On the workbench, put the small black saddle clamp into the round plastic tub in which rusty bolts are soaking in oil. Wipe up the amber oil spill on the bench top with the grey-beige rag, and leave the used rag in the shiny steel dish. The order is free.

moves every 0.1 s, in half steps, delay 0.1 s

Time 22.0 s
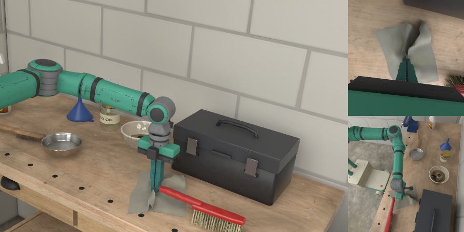C523 R501701578500600500587500451003e409619598

R440438541e437462521
R444428538e440458516
R446426537e443458513
R447426535e445458509
R447426535e444458507
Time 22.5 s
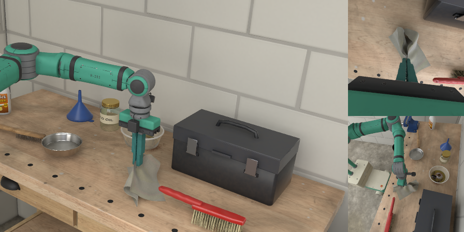C523 R485683589501600500587500451003e390609603

R447428535e446460503
R451432533e450462501
R461444527e462468500
R469460520
R480474512
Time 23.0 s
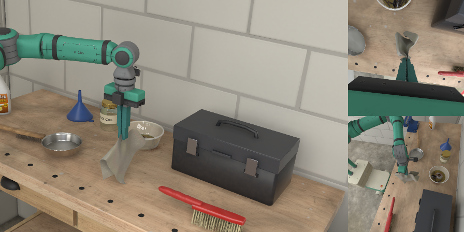C523 R472665597501600500587499451003e376598604

R489484508
hold
R499498502
hold
hold
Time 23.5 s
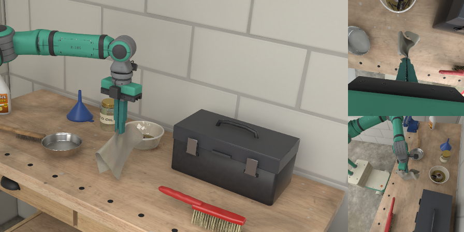C523 R470662599500600500587500451003e373596604

hold
hold
hold
hold
hold
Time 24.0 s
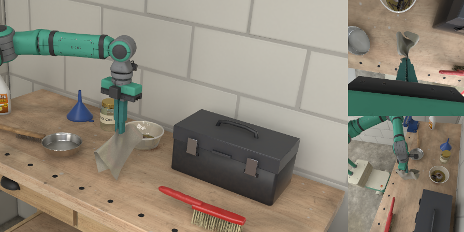C523 R470662599500600500587500451003e373596604

hold
hold
hold
hold
hold
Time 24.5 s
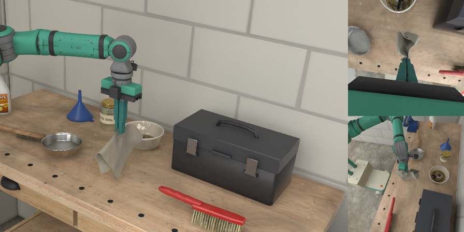C523 R470662599500600500587500451003e373596604

hold
hold
hold
hold
hold
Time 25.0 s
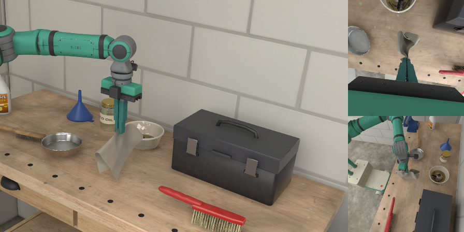C523 R470662599500600500587500451003e373596604

hold
hold
hold
hold
hold
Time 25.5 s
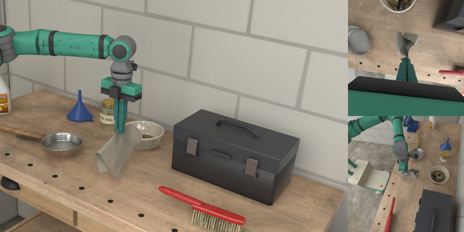C523 R470662599500600500587500451003e373596604

hold
hold
hold
hold
hold
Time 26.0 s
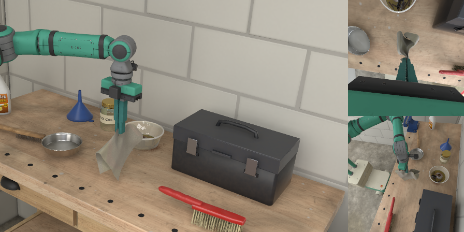C523 R470662599500600500587500451003e373596604

hold
hold
hold
hold
hold
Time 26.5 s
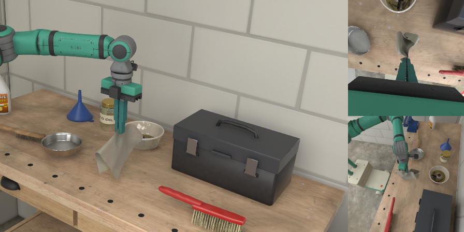C523 R470662599500600500587500451003e373596604

hold
hold
hold
hold
hold
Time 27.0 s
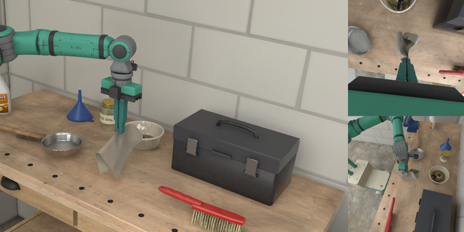C523 R470662599500600500587500451003e373596604

hold
hold
R482496513506500497500
R461492527513500493500
R440488541517500489500e414486495
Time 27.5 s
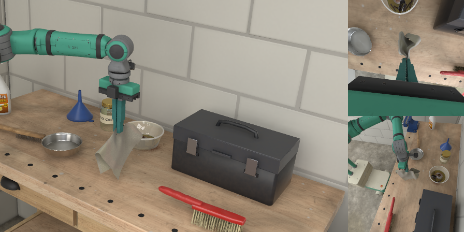C523 R467662601502600504587500451003e371596604

R425486551523500487500e393484489
R415482557525500486500e381488482
R413482558526500485500e375494475
R412480560526500485500e375502468
R413480558528500485500e377508460
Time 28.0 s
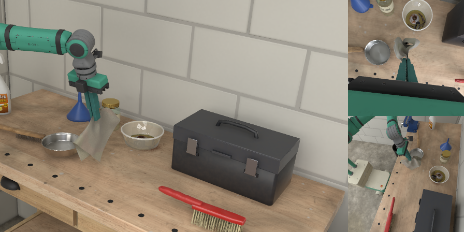C523 R445658615515595526587500451003e341593600

R413480558528500485500e380514452
R413480558526500485500e382522444
R414482556526500485500e388530438
R418488552525500486500e398540437
R435510538519498490500e422548447
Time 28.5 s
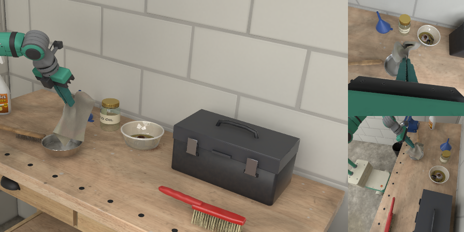C523 R421652631528582549587500451003e308599585

R453538520513498493500e446554460
R471570503e467560476
R483594489499500502500e485562490
R490602481489500508500e502546501
R490600476480500512500e514526512
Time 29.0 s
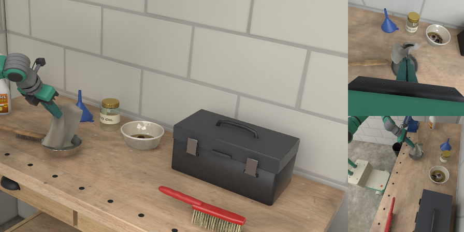C523 R411669633530578554587500451003e294614576

R492582485476500515500e523510521
R497562496476500515500e531500528
R501548503474500515500e542488536
R503540506468500517500
R508536511467500519500
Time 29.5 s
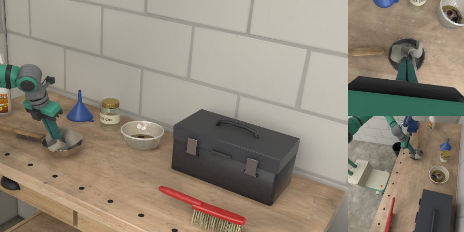C523 R410689631519592534587500451003e301617582

R509534514467500519500
R508532515468500517500
R508530515471498516500
R508524511478500516500e559498529
R503516506485500510500e542496520
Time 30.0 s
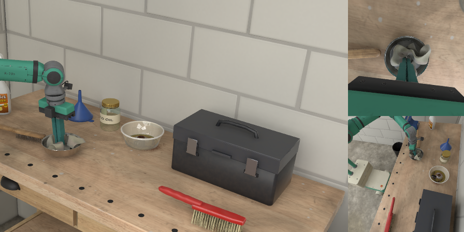C523 R412698635503600505587499451003e319616593

R501508503493500505500
hold
hold
hold
R499506502500500500527
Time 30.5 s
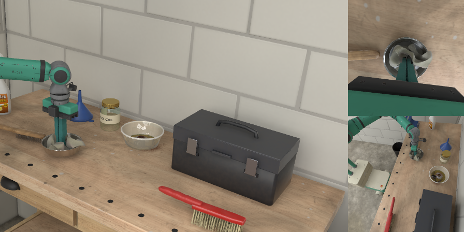C523 R412698635500600500587500451003e325615596

hold
R500506500
hold
R500500500
R500486500
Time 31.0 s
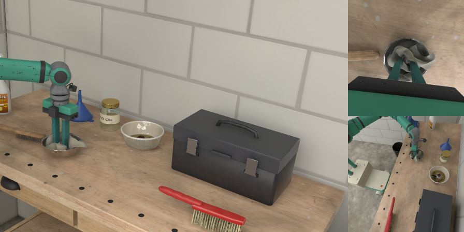C523 R412699635500600500587500451030e325616596

R500466500500500500505
R500442500
R500422500500500500506e497452496
R500410500e497444496
R500408500e500448496
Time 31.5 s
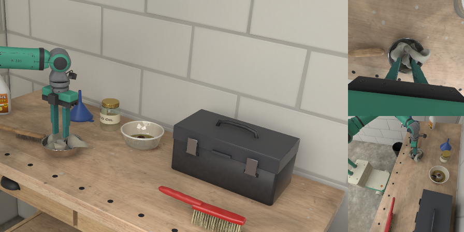C523 R412684635500600500587500451038e324609596

R500422500e502458496
R500440500e502468496
R502460501e501478498
R500478500500500500503
R500490500
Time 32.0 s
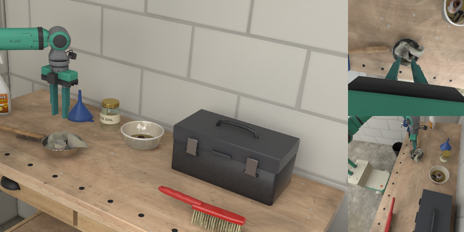C523 R412667635500600500587500451038e324598595

hold
hold
hold
hold
hold
